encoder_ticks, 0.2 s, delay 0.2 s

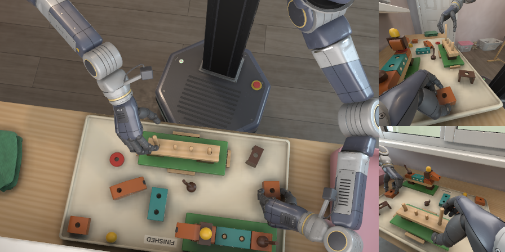R joints 58 86 -99 118 67 -39 65, 435 -63 141, -12 49 -86, 97 24 0, 57, tips 15 11 124, 21 82 126, 4 82 126, -13 83 122, -27 85 109. L joints 48 63 -66 46 100 -106 -60, 460 285 47, -54 -19 -82, -33 94 0, 26, tips 15 -18 124, 15 -74 125, 7 -43 74, -10 -40 66, -21 -39 60. Torso joints 458. Base. Camera 645 103 1053, -27 -9 -96, -33 94 0
2707,3029,923,3393,2809,1600,2793,57,15,11,124,21,82,126,4,82,126,-13,83,122,-27,85,109,2592,2763,1298,2573,3187,843,1370,26,15,-18,124,15,-74,125,7,-43,74,-10,-40,66,-21,-39,60,458,0,0,2048

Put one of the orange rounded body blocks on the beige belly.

2705,3030,924,3392,2809,1598,2795,57,15,10,124,21,82,126,4,83,126,-13,83,122,-27,85,109,2605,2767,1309,2605,3192,837,1405,8,17,-39,119,18,-54,120,7,-43,71,-10,-40,63,-21,-39,57,458,0,0,2048
